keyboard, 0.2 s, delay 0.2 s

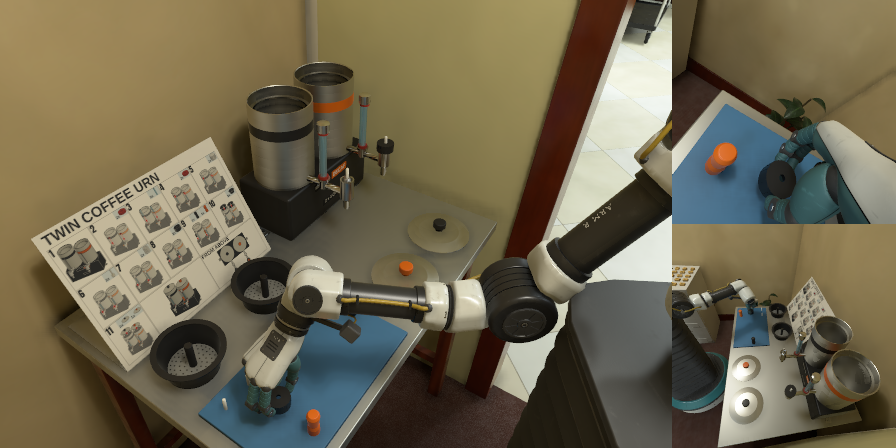R -95 782 475, 0 100 0, -66 0 -75, 34, tips 15 22 124, 24 71 125, 6 71 125, -10 41 58, -22 41 53. Base. Camera 833, 0 64 77, 100 -1 0

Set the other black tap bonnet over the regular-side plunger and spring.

> d24 r25 w40 e12 x15 ring -1 1 0
